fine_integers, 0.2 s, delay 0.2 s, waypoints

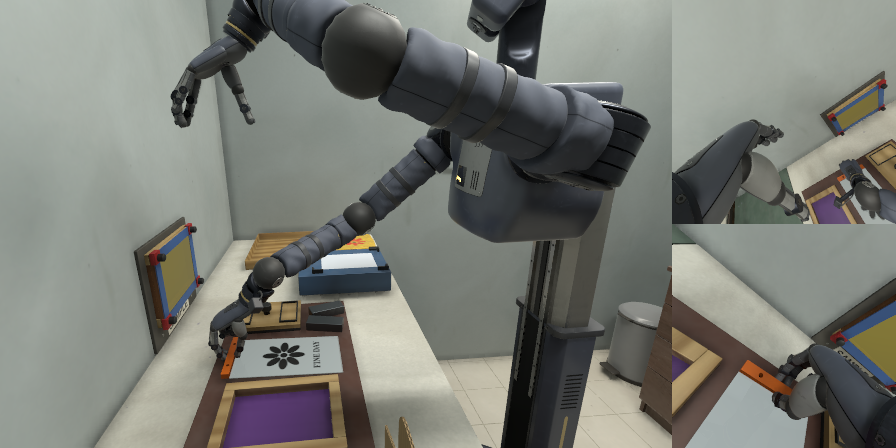R 654 -56 33, 0 0 -100, 100 0 0, 13, tips 15 33 124, 24 61 125, 6 61 125, -10 40 62, -21 40 56. L 611 -9 569, 0 0 -100, -100 0 0, 96, tips 15 12 123, 21 -106 124, 4 -106 125, -13 -107 122, -28 -104 102. Camera 448 675 556, -7 -96 -28, -100 8 -3
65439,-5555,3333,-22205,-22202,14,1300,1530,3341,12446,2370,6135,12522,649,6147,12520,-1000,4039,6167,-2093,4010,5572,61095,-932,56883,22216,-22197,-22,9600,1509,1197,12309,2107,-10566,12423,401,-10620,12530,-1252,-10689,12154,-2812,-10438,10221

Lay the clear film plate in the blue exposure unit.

65406,-5515,5581,-22194,-22219,1,0,1680,5070,11853,2186,5308,12256,599,5309,12173,-998,4088,5840,-2091,4031,5302,61079,-1000,56882,22217,-22202,-13,9600,1509,1198,12309,2107,-10566,12423,401,-10620,12530,-1252,-10689,12154,-2812,-10438,10221
